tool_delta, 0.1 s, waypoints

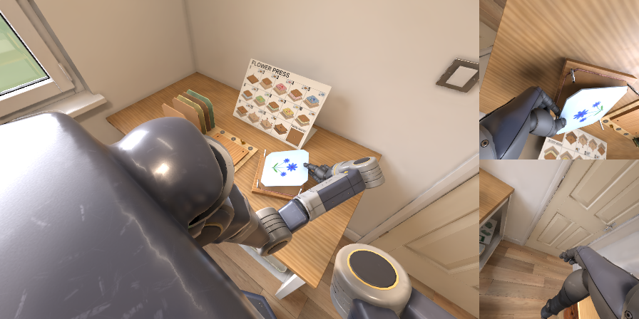R 464 452 -89, 0 100 0, 85 0 53, 96, tips 15 -12 123, 21 106 124, 4 106 125, -13 107 122, -28 104 102. L 250 591 457, -53 27 80, -35 -93 8, 0, tips 15 -40 124, 16 -52 126, 6 -45 63, -10 -42 56, -22 -42 51. Base. Head 58 50. Camera 1506, 0 77 64, 100 0 0

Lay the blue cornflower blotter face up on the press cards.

R501500500500500500500 L512484513495500504500t501485494i503515494m500500500r501500501l500500500 B500499500 E499500
